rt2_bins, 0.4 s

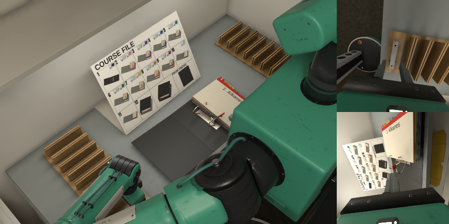R 328 -174 972, 86 -1 -50, -50 1 -86, 0. L 365 286 931, 0 0 -100, 100 -6 0, 38. Base. Camera -86 574 2086, 42 -43 -79, -72 -70 0

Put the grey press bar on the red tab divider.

0 128 128 128 128 128 128 254 128 130 127 128 127 130 166 128 128 128
